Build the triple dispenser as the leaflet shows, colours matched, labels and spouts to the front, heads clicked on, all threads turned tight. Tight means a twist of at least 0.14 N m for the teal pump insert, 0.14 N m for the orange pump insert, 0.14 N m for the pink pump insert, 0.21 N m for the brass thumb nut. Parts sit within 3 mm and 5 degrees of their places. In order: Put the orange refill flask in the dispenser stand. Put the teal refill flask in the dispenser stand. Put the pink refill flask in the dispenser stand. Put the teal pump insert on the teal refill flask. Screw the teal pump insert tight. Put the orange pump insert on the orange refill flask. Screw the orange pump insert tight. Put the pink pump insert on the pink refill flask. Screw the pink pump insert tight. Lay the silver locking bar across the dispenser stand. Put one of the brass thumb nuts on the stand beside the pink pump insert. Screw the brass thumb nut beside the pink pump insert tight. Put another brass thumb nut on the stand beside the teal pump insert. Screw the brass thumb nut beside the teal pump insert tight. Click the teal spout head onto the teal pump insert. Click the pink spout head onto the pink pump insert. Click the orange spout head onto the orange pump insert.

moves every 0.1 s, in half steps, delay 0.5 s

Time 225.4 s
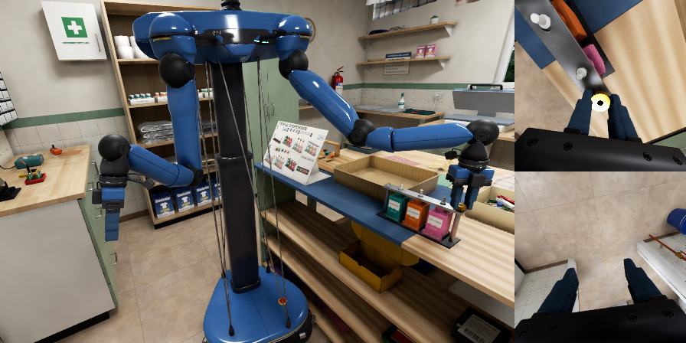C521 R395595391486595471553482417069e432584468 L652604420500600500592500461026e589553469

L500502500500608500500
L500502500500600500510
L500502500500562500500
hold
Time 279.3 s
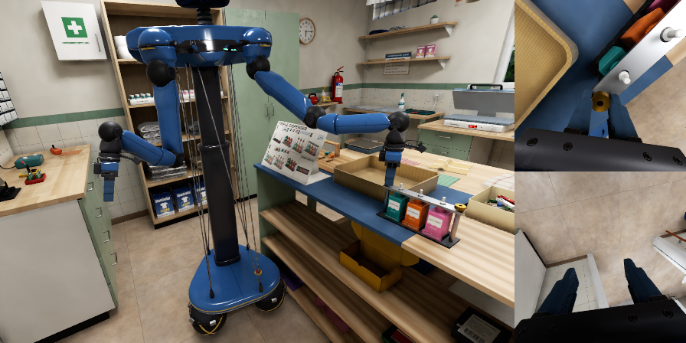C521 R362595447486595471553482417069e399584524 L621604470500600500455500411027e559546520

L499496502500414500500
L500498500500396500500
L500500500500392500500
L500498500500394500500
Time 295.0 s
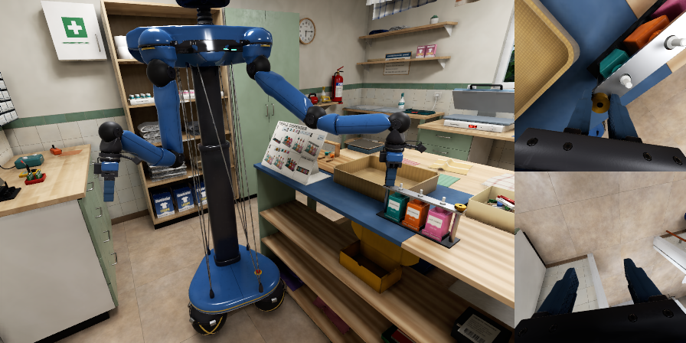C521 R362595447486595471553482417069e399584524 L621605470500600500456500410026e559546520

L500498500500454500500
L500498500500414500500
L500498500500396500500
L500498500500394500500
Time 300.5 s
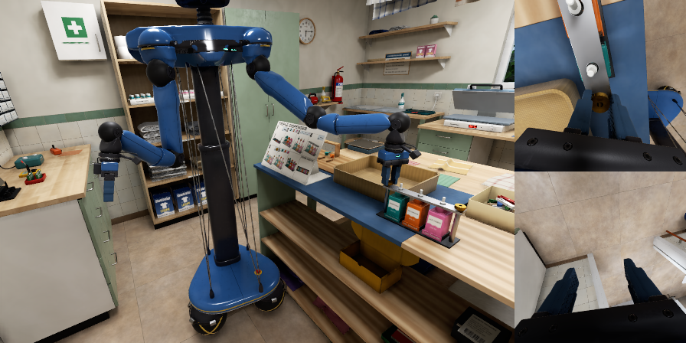C521 R362595447486595471553482417069e399584524 L621605470500600500400500507026e559546520

L504502499500606500500
L504502499500608500500
L504502499500608500500
L504502499500608500500
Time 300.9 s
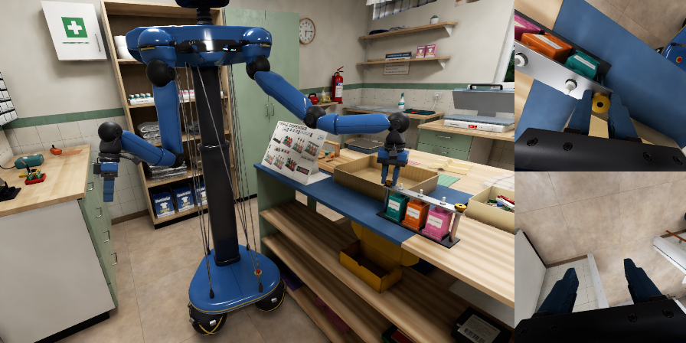C521 R362595447486595471553482417069e399584524 L620605470500600500438500578026e559546520

L504502499500608500500
L503502497500608500500
L503502497498606501500
L503502497498606501500
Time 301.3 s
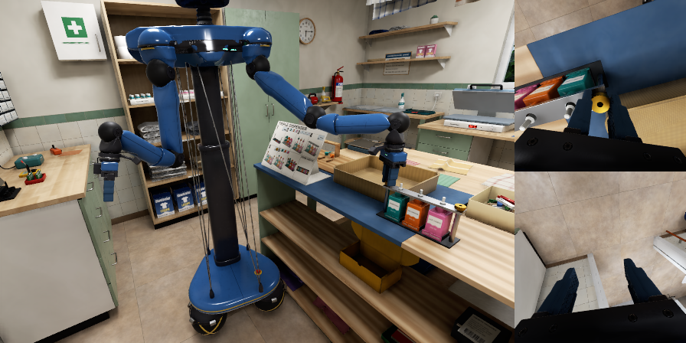C521 R362595447486595471553482417069e399584524 L620605470500600500514500599026e559546520

L503502497500608500500
L503502495500608500500
L503502495498608501500
L501502496498608501500
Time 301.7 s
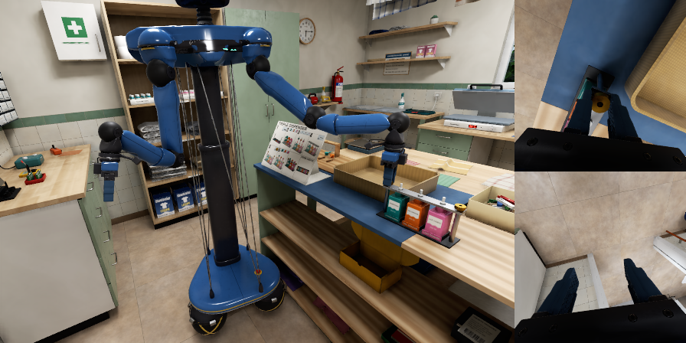C521 R362595447486595471553482417069e399584524 L621605470500600500582500557026e559546520

L501502496500608500500
L501502496500608500500
L499502496500608500500
L499502496500606500500
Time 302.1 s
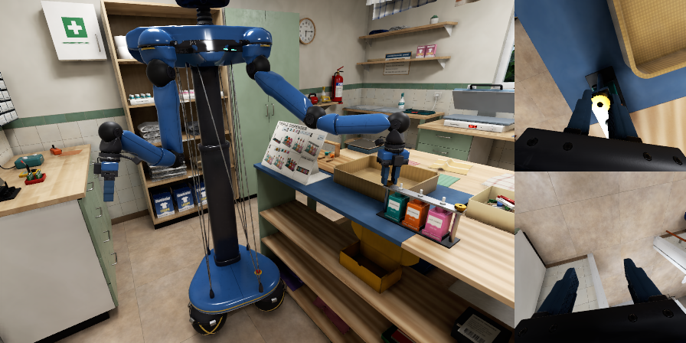C521 R362595447486595471553482417069e399584524 L621605471500600500598500479026e559546520

L499502496500606500500
L499502498500608500500
L499502498500600500510
L499502498500562500500
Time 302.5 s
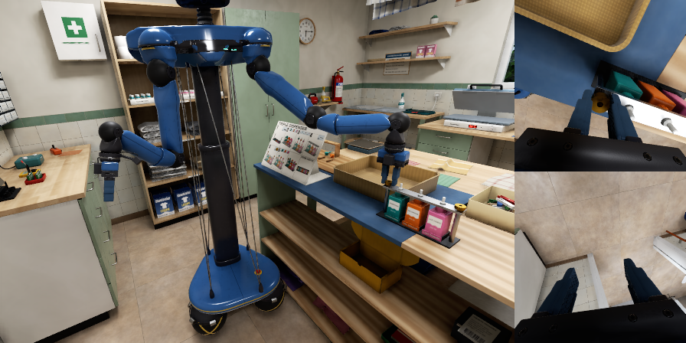C521 R362595447486595471553482417069e399584524 L621605470500600500550500414026e559546520

L499502498500522500500
hold
hold
L500500500
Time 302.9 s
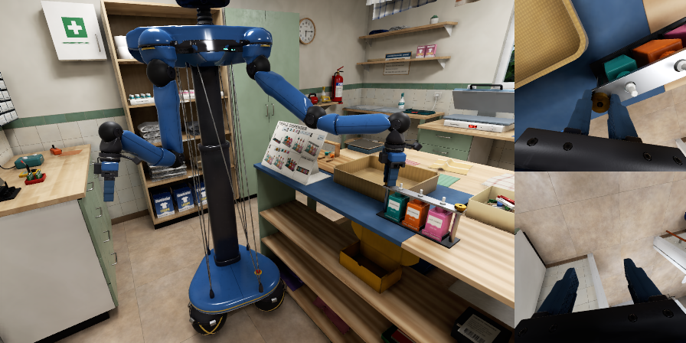C521 R362595447486595471553482417069e399584524 L621605470500600500472500404026e559546520

L498498501500492500500
L499498502500454500500
L501498502500414500500
L500498500500396500500
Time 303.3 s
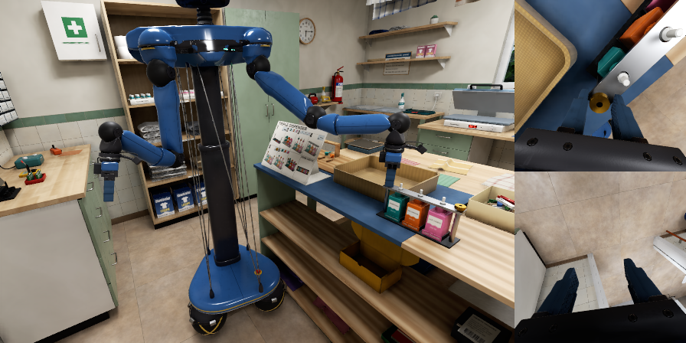C521 R362595447486595471553482417069e398584524 L621606470500600500454500411036e559546520

L500498500500392500500
L500498500500392500500
L500498500500392500500
L500498500500392500500
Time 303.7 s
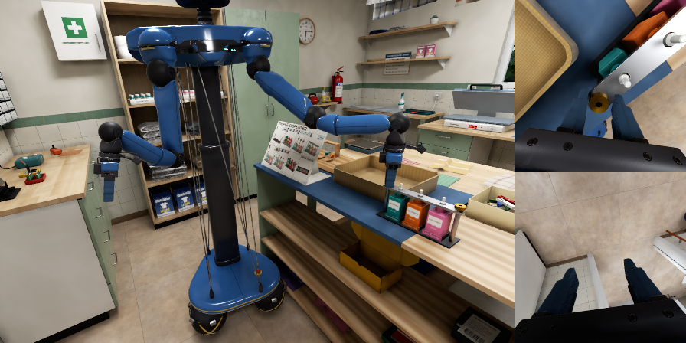C521 R362595447486595471553482417069e399584524 L621605470500600500477500403036e559546520

L500500500500392500500
L500500500500394500500
L500500500500394500500
L500498500500392500500
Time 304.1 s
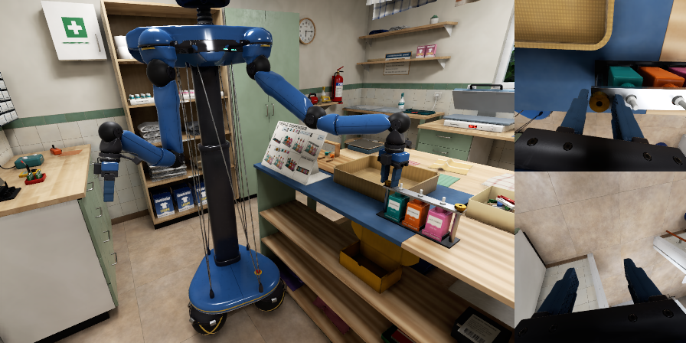C521 R362595447486595471553482417069e399584524 L621605470500600500556500417036e559546520

L501498502500392500500
L501500502500392500500
L498500501500394500500
L498500501500394500500
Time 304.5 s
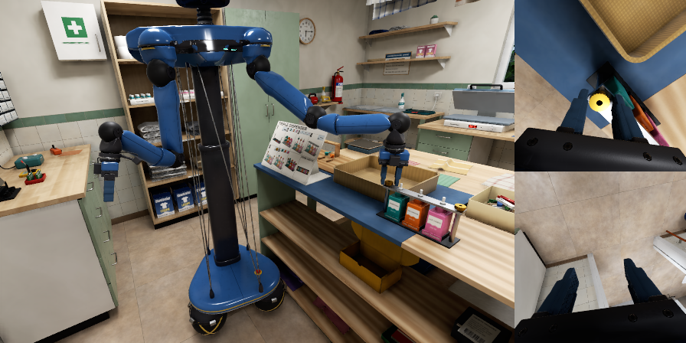C521 R362595447486595471553482417069e399584524 L621605470500600500599500484036e559546520

L500500500500392500500
L500500500500392500500
L500498500500392500500
L500500500500392500500
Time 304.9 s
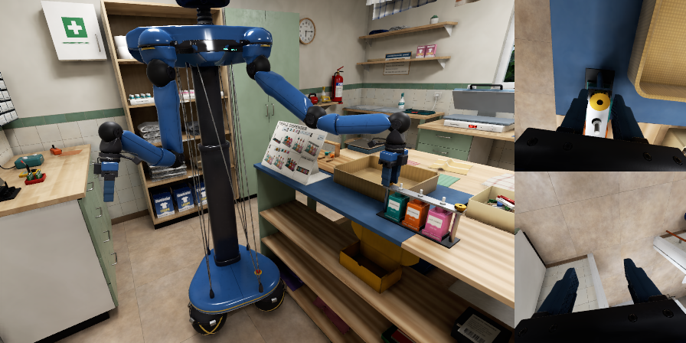C521 R362595447486595471553482417069e399584524 L621605470500600500578500562036e559546520

L500500500500392500500
L500498500500394500500
L500498500500394500500
L500500500499392498500
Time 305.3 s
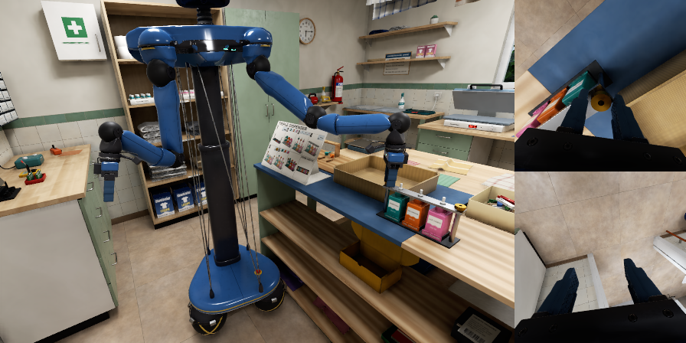C521 R362595447486595471553482417069e399584524 L621605470500600500508500600036e559546520

L501500502499392498500
L498500501500394500500
L498498501500394500500
L500498500500392500500
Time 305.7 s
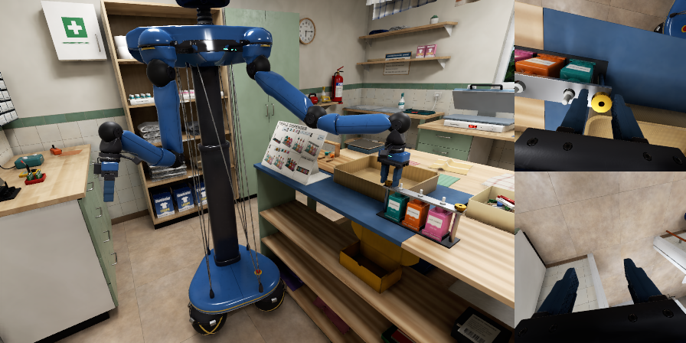C521 R362595447486595471553482417069e399584524 L621605470500600500432499574036e559546520

L500500500500400500500
L500500500500438500500
hold
hold
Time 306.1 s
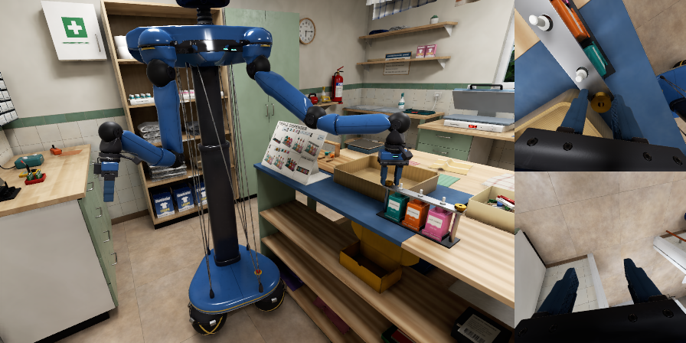C521 R362595447486595471553482417069e399584524 L621605470500600500400500501036e559546520

L501500502500500500484
hold
hold
L500498500
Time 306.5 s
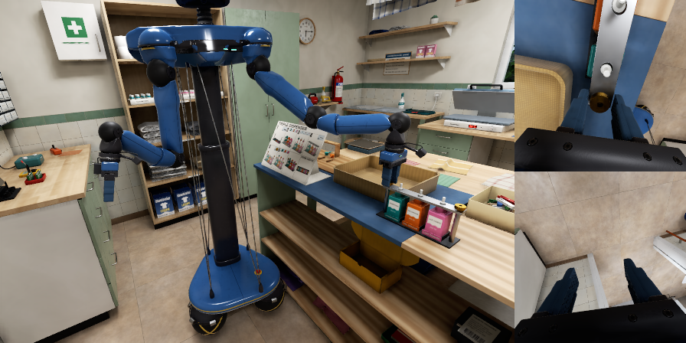C521 R362595447486595471553482417069e399584524 L621605470500600500416500445036e559546520

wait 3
L500500500
hold
L500500500500500500493
L500500500500500500504
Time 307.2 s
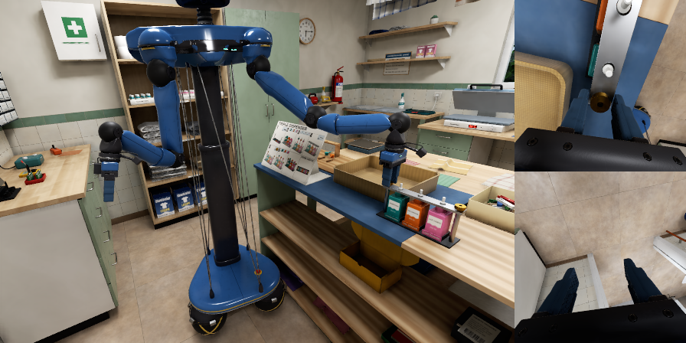C521 R362595447486595471553482417069e399584524 L621605470500600500416500445032e559546520

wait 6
L500502500500546500500
L500502500500590500500
L500504500498606501500
L500504500498608501500
L502504499500608500500
L502504501500606500500
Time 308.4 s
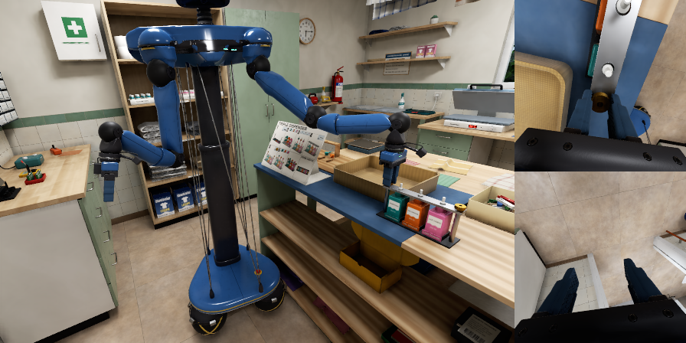C521 R362595447486595471553482417069e399584524 L621605470500600500414500449026e559546520

L502504501500606500500
L502504499500608500500
L502504499500608500500
L504504499500606500500
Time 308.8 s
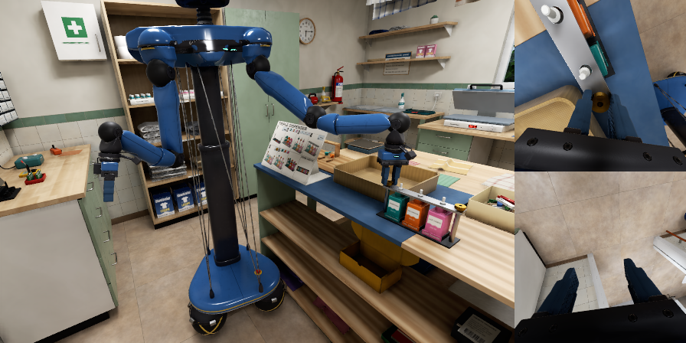C521 R362595447486595471553482417069e399584524 L621605470500600500404500527026e559546520

L504504499500606500500
L504504499500608500500
L504504499500608500500
L503504497500608500500
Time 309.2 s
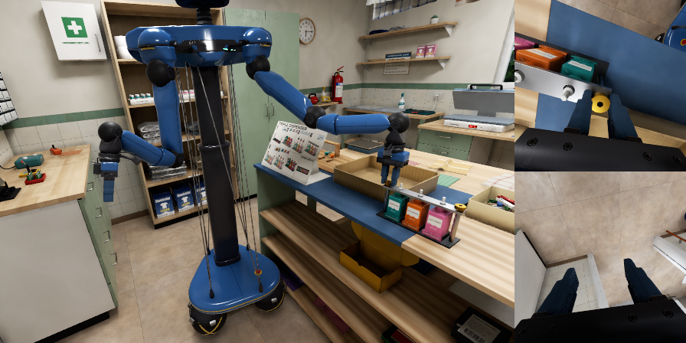C521 R362595447486595471553482417069e399584524 L620605470500600500454500589026e559546520

L503504497500608500500
L503504497498606501500
L503504497500606500500
L503504497500608500500
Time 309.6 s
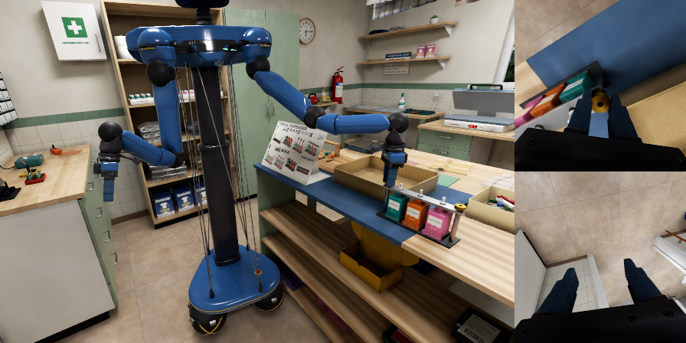C521 R362595447486595471553482417069e399584524 L620605470500600500534500594026e559546520

L503504495500608500500
L501504496498606501500
L501504496498606501500
L501504496500602500500
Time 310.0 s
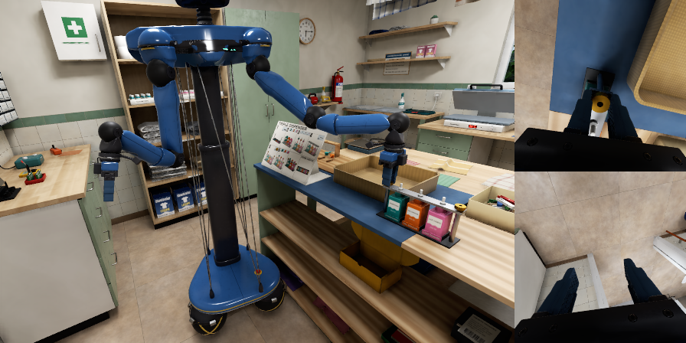C521 R362595447486595471553482417069e399584524 L621605470500600500592500539026e559546520

L501504496500564500500
hold
L502502499
hold
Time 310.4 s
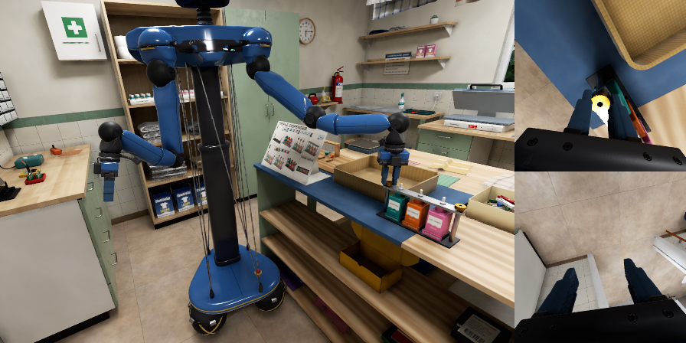C521 R362595447486595471553482417069e399584524 L621605470500600500592500460026e559546520

hold
L502502499500530500500
L502502499500554500500
L502502499500540500500
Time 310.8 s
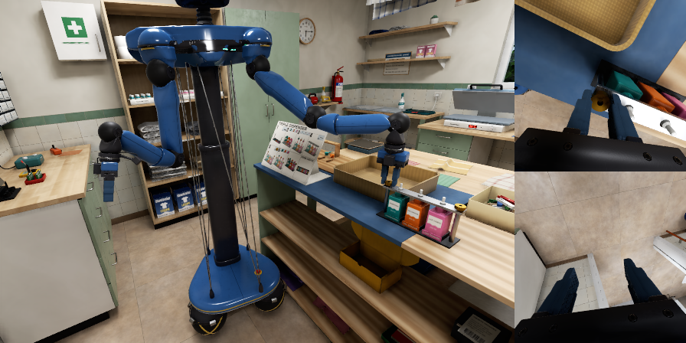C521 R362595447486595471553482417069e398584524 L621605470500600500570500429027e559546520

hold
hold
hold
L502502499498522501500
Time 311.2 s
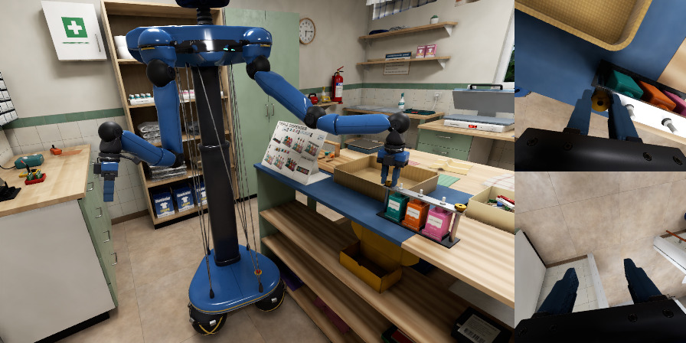C521 R362595447486595471553482417069e399584524 L621605470500600500559500419027e559546520

L502502499498542501500
L501502498499532498500
hold
L501502498500504500500
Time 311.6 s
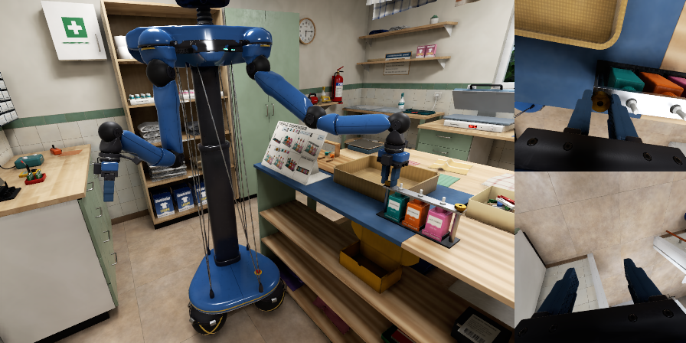C521 R362595447486595471553482417069e399584524 L621605470500600500549501413026e559546520

hold
hold
L501502498500500500513
hold
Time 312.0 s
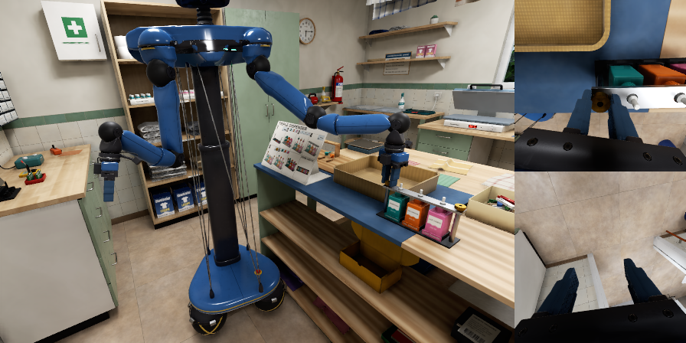C521 R362595447486595471553482417069e399584524 L621605470500600500532500405027e559546520

hold
hold
L500500500
hold
L499494502
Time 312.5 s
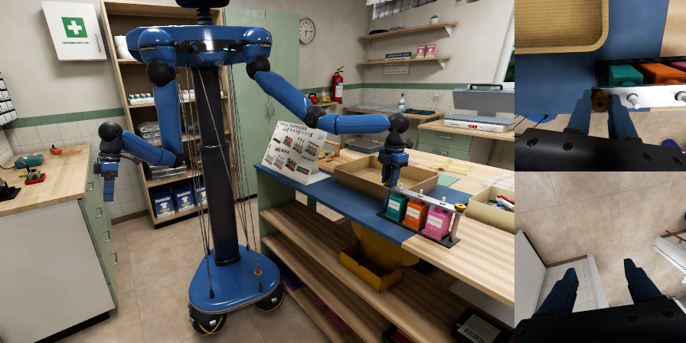C521 R362595447486595471553482417069e399584524 L621605470500600500531500405027e559546520

L497478503498500499500
L495458505497500495500
L491446515493496489500
L485438523488494485500
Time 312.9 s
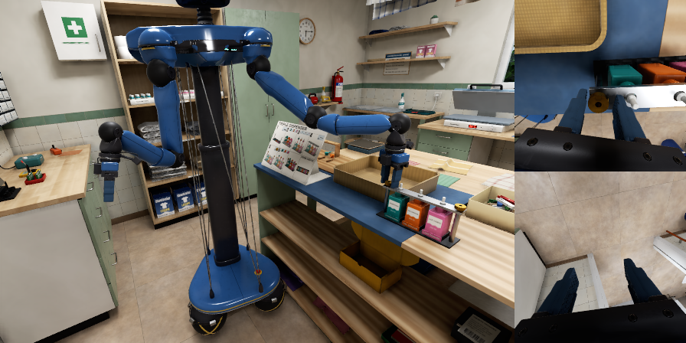C521 R362595447486595471553482417069e399584524 L621606470500600500531500405040e559546520

L482434532485492481503
L475426538481492476500
L472420543479490475500
L471416545479490475500
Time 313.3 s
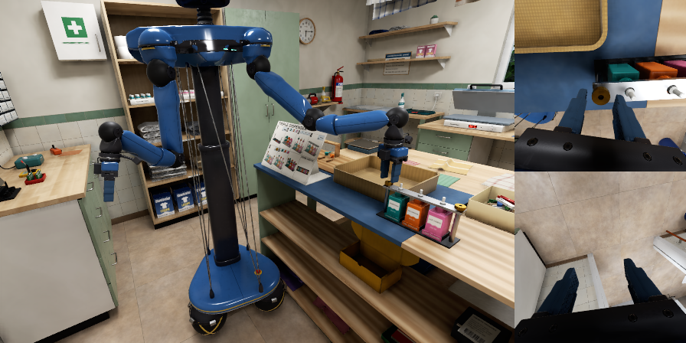C521 R362595447486595471553482417069e399584524 L620598471504600497532496405040e556551523

L471414545479490475500
L471412545477490475500
L474420542477490477500
L478436535483492482500
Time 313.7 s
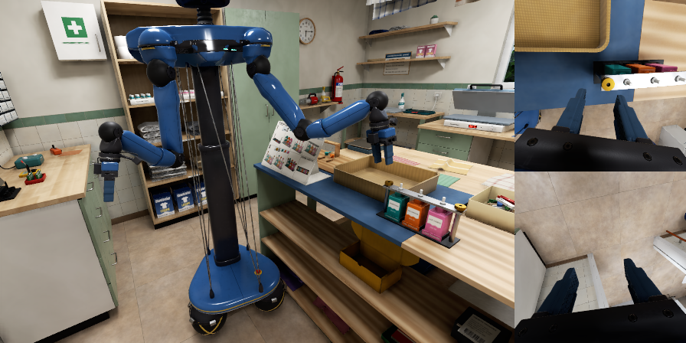C521 R362595447486595471553482417069e399584524 L615581479522596483535476410043e546564532

L485456523489496489500
hold
L501496502
L502500499
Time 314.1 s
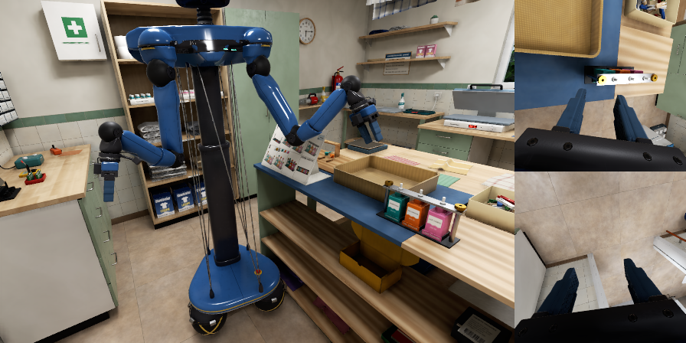C521 R362595447486595471553482417069e399584524 L608563489542586470535454418043e540571539

hold
hold
hold
B498499500
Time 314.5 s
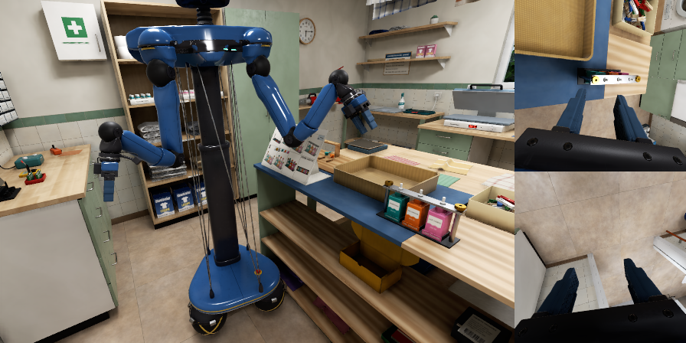C521 R362595447486595471553482417069e399584524 L606557492546582466534448421043e539572540

B493496500
B487493500
B482491499
B477489499
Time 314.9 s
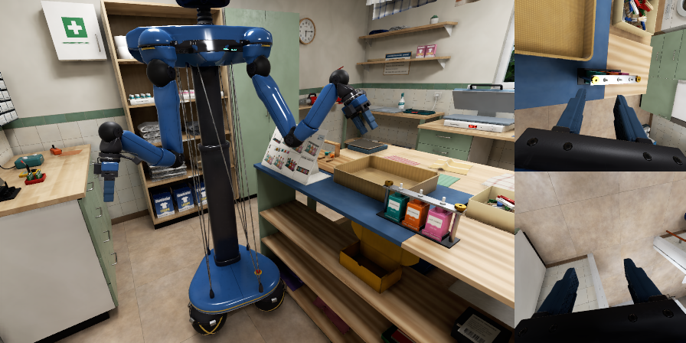C521 R362595447486595471553482417069e399584524 L607557492546582466534449421043e539572540

B471486499
B466483499
B462481499
B459479499
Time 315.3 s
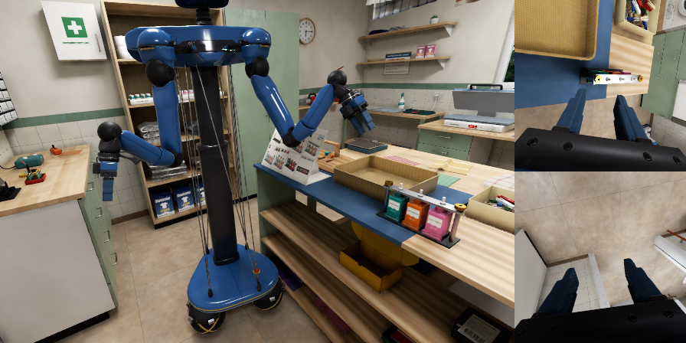C521 R359595450486595471553483417069e394584528 L603558495546582467534449421043e535572544

B456477499
B452475499
B449474499
B446473498
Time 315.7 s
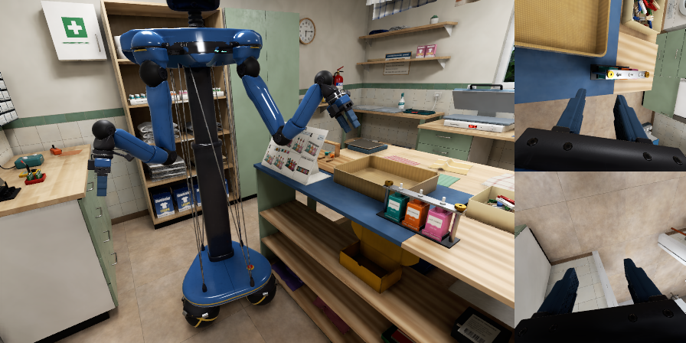C521 R346595462486595471553482417069e382584539 L590557506546582466534449421043e523572555

B445472498
B443471499
B443471499
B443471498
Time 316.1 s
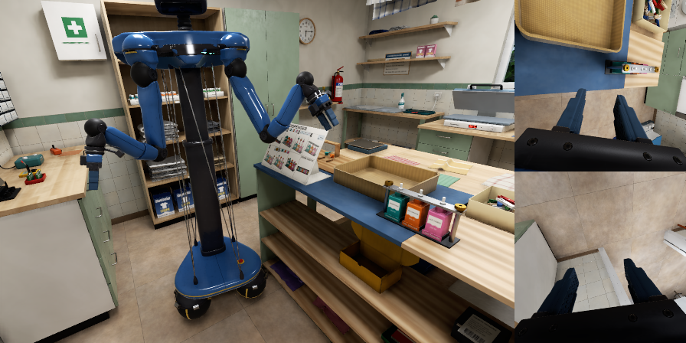C521 R328595478486595471553482417069e364584555 L572557521546582466533449421043e505572570

B443471498
B443472499
B445473499
B447473498
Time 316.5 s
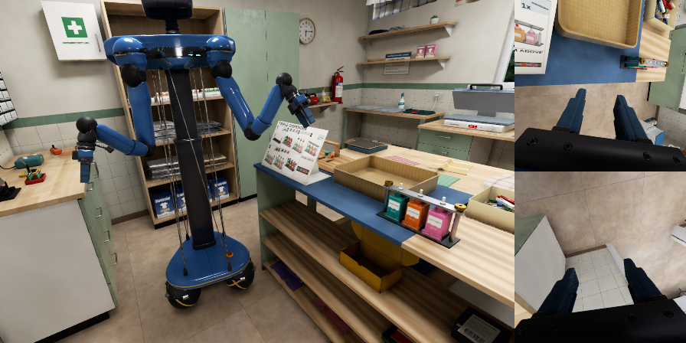C521 R307595498486595471552482417069e344584574 L551557540546582466533449421043e484572589

B449474498
B452476499
B456478499
B459479499
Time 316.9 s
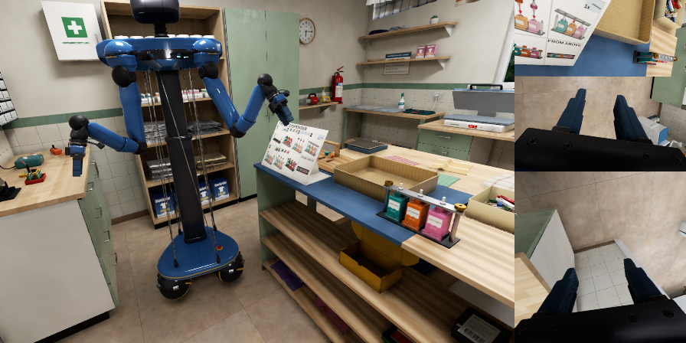C521 R285595517486595471552482416069e323584594 L530557558546582466533449421043e464572607

B463481499
B467483499
B472486499
B477489500
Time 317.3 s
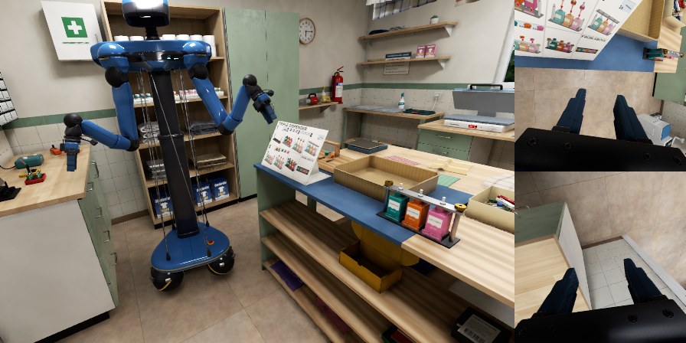C521 R267595534486595471551482416069e305584610 L512557574546582465532448421043e446572623

B483491500
B489494499
B494497499
B498500500
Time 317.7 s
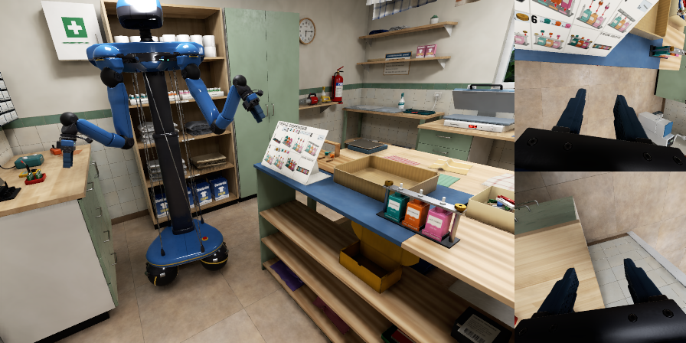C521 R255595546486595471551482416069e293584622 L500557585546582465532448421043e434572635

B500505500
B500511500
B499517500
B498522499
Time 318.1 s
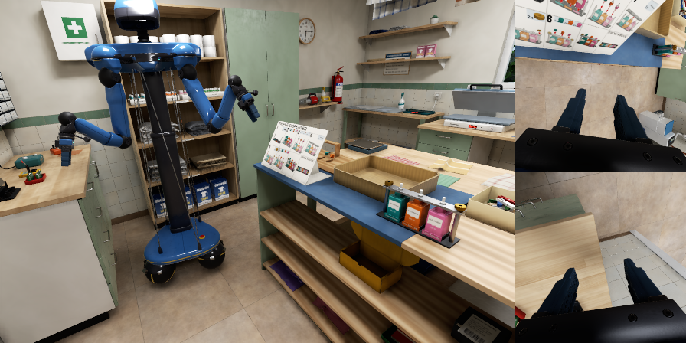C521 R250595550486595471551482416069e289584626 L495557589546582465532448420043e429572639

B498528499
B498533499
B498538499
B498542499
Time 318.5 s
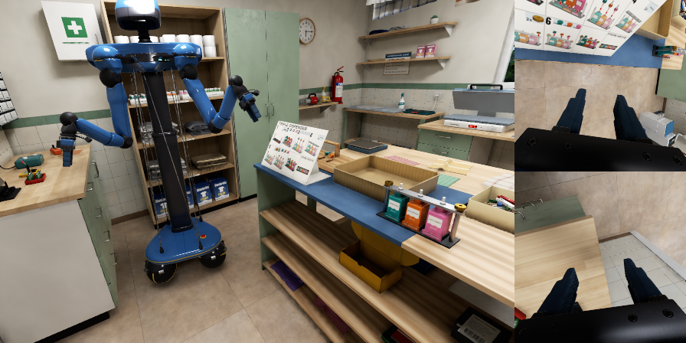C521 R254596551486595471551482416069e293584628 L499557590546582466532449420043e433572640

B498546499
B498550498
B497553498
B497554498
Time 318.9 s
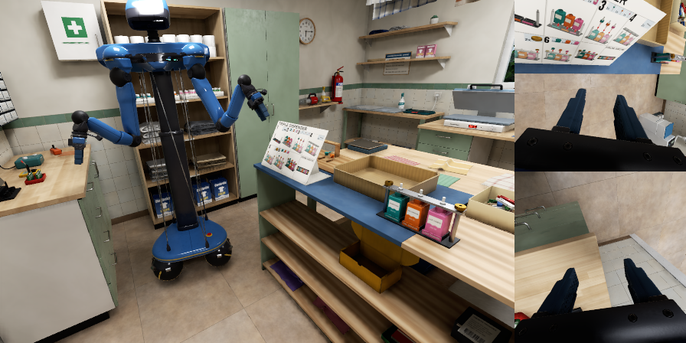C521 R267595558486595471551482416069e306584634 L512557596546582465532449420043e446572646

B497555498
B497557498
B497558499
B497558499
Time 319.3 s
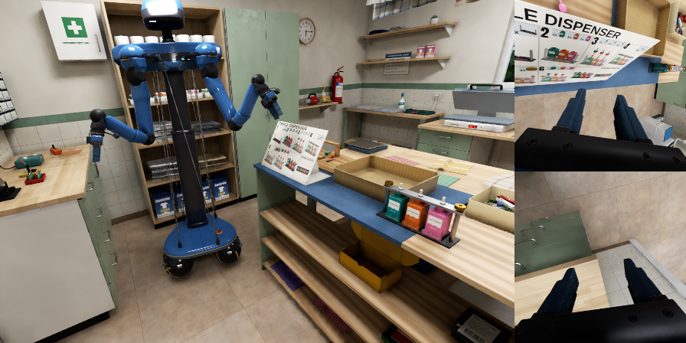C521 R287595566485595471550482415069e326584642 L532557603545582465531449420043e466572653

B497557498
B497555498
B497553498
B497550498
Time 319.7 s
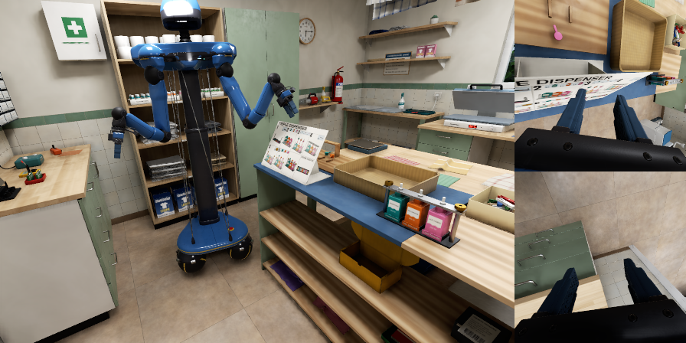C521 R310595576485595471550482415069e349584652 L555557612545582465531449420043e490572662

B498547499
L498498499 B498543499
B498540499
B498535499
